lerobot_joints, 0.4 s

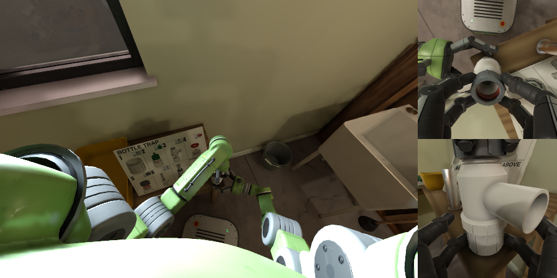R joints 7 -10 31 21 -122 98 102, 366 16 829, 19 97 -14, 98 -19 1, 98, tips 19 -56 146, 18 58 146, -18 29 144, -18 -35 147. L joints -32 -33 64 71 45 -127 -9, 364 21 938, 1 0 -100, -7 100 0, 33, tips 20 25 146, 18 -24 146, -18 -21 145, -18 23 145. Torso joints 840. Base. Camera 99 13 1672, 52 10 -85, 19 -98 0
{"right_j1.pos": 7.2, "right_j2.pos": -10.3, "right_j3.pos": 30.8, "right_j4.pos": 21.3, "right_j5.pos": -122.4, "right_j6.pos": 98.0, "right_j7.pos": 101.7, "right_grip.pos": 78, "right_thumb_x.pos": 18.5, "right_thumb_y.pos": -56.1, "right_thumb_z.pos": 146.1, "right_index_x.pos": 18.4, "right_index_y.pos": 57.8, "right_index_z.pos": 146.4, "right_middle_x.pos": -18.4, "right_middle_y.pos": 28.6, "right_middle_z.pos": 144.0, "right_ring_x.pos": -18.4, "right_ring_y.pos": -35.1, "right_ring_z.pos": 147.3, "left_j1.pos": -32.0, "left_j2.pos": -33.2, "left_j3.pos": 64.0, "left_j4.pos": 71.4, "left_j5.pos": 45.2, "left_j6.pos": -127.4, "left_j7.pos": -8.9, "left_grip.pos": 27, "left_thumb_x.pos": 19.7, "left_thumb_y.pos": 25.3, "left_thumb_z.pos": 145.7, "left_index_x.pos": 18.4, "left_index_y.pos": -24.2, "left_index_z.pos": 145.8, "left_middle_x.pos": -18.4, "left_middle_y.pos": -21.3, "left_middle_z.pos": 145.3, "left_ring_x.pos": -18.4, "left_ring_y.pos": 22.7, "left_ring_z.pos": 145.2, "t1.pos": 840.1, "forward.pos": 0.0, "left.pos": 0.0, "turn_left.pos": 0.0}

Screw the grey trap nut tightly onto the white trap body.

{"right_j1.pos": 7.2, "right_j2.pos": -9.7, "right_j3.pos": 30.3, "right_j4.pos": 20.9, "right_j5.pos": -122.5, "right_j6.pos": 98.0, "right_j7.pos": 101.7, "right_grip.pos": 77, "right_thumb_x.pos": 18.5, "right_thumb_y.pos": -56.7, "right_thumb_z.pos": 146.0, "right_index_x.pos": 18.4, "right_index_y.pos": 58.2, "right_index_z.pos": 146.3, "right_middle_x.pos": -18.4, "right_middle_y.pos": -16.7, "right_middle_z.pos": 121.5, "right_ring_x.pos": -18.4, "right_ring_y.pos": 16.3, "right_ring_z.pos": 122.7, "left_j1.pos": -32.0, "left_j2.pos": -29.9, "left_j3.pos": 58.1, "left_j4.pos": 76.4, "left_j5.pos": 48.0, "left_j6.pos": -131.7, "left_j7.pos": -56.9, "left_grip.pos": 15, "left_thumb_x.pos": 18.6, "left_thumb_y.pos": 3.4, "left_thumb_z.pos": 136.7, "left_index_x.pos": 18.4, "left_index_y.pos": 6.9, "left_index_z.pos": 131.8, "left_middle_x.pos": -18.4, "left_middle_y.pos": 6.7, "left_middle_z.pos": 132.3, "left_ring_x.pos": -18.4, "left_ring_y.pos": -5.4, "left_ring_z.pos": 133.2, "t1.pos": 840.1, "forward.pos": 0.0, "left.pos": 0.1, "turn_left.pos": 0.0}
